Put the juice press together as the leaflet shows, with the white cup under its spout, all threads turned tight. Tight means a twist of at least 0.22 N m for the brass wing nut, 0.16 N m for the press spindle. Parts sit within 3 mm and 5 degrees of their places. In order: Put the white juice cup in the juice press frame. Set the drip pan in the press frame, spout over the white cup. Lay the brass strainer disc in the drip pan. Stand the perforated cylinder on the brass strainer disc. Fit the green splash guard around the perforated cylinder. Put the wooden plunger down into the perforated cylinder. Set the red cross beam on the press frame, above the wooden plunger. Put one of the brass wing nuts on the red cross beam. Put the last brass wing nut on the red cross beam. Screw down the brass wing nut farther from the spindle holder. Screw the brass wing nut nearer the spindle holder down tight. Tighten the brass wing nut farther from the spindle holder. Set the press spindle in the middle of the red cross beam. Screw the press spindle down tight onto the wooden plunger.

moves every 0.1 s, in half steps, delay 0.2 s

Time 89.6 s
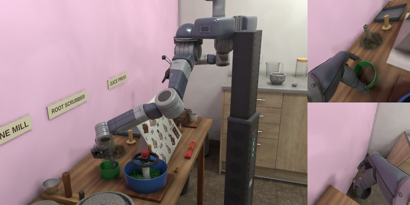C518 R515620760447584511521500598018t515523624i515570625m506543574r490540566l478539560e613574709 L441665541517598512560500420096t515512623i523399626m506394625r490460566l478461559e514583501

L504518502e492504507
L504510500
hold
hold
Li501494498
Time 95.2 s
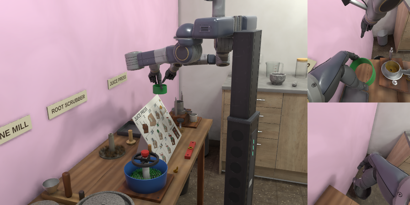C518 R515620760447584511521500598018t515523624i515570625m506543574r490540566l478539560e614574709 L510615702521598504522499402091t515505625i524399626m506400625r490458556l478458551e479555603

L590544508501506502500e542520538
L584552489e532524523
L572552482502502499500t501485502i499509502m500507501r500499500e527526515
L552550482e522524510
L527550487
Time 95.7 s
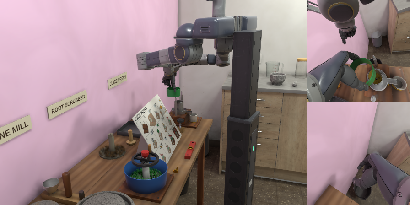C518 R515620760447584511521500598018t515523624i515570625m506543574r490540566l478539560e613574709 L534625708520598503517499401091t515505625i524399626m506400625r490458556l478458551e490560612

L508550493
L501546497
L501544497
L501540497
L500530496
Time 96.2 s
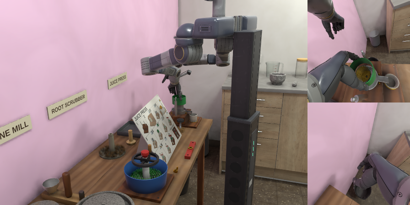C518 R515620760447584511521500598018t515523624i515570625m506543574r490540566l478539560e613574709 L539639706521598503517499401091t515505625i524399626m506400626r490457556l478458551e494568613

hold
L501502497
hold
hold
hold
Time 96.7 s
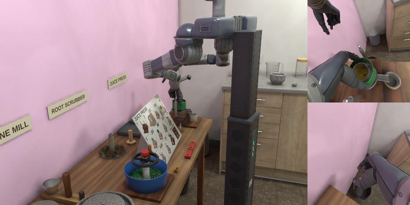C518 R515620760447584511521500598018t515523624i515570625m506543574r490540566l478539560e613574709 L539645706521598503517500401091t515505625i524399626m506400626r490457556l478458551e496570613

hold
L501496495
L500496493
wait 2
L501498497500502500500
hold
L500502496
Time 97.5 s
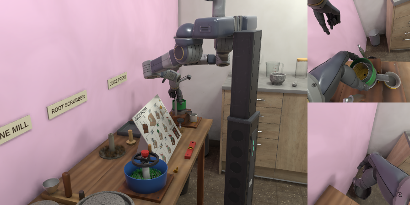C518 R515620760447584511521500598018t515523624i515570625m506543574r490540566l478539560e613574709 L539645706521598503517500401091t515505625i524399626m506400626r490457556l478458551e495570612

L499506494501500502500
L498508492
L500508493501500502500e502496503
L501510495e505498504
L501508497
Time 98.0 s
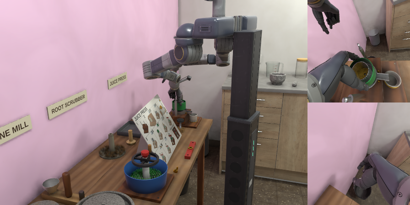C518 R515620760447584511521500598018t515523624i515570625m506543574r490540566l478539560e613574709 L538646705520598503516500401091t515505625i524399626m506400626r490457556l478458551e495570612

L501510497t499485502
L501508497
L501508497
L501508497
L501508497
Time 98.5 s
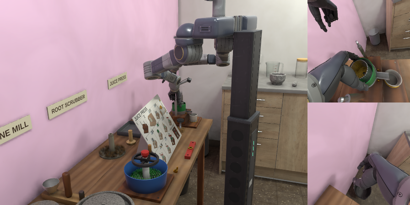C518 R515620760447584511521500598018t515523624i515570625m506543574r490540566l478539560e613574709 L538649705519598503516500401091t514505625i524399626m506400626r490457556l478458551e496571613

L501508497
L501506497
Lt502485502i499509502
hold
hold
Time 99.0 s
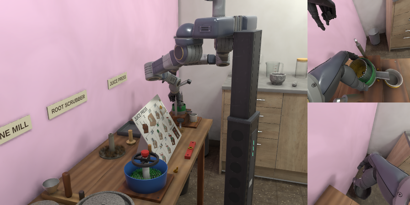C518 R515620760447584511521500598018t515523624i515570625m506543574r490540566l478539560e613574709 L538651705520598503516500401091t514505624i524399626m506400626r490457556l478458551e497573613

hold
Lt500486502
Lt500493501i500504501m500503500
Lt500501500i500499500m500499500
Lt500502500i500498500m500498500
Lt500502500i500498499m500497500
Lt500502499i500498499m500496500
Lt500502499m500497500
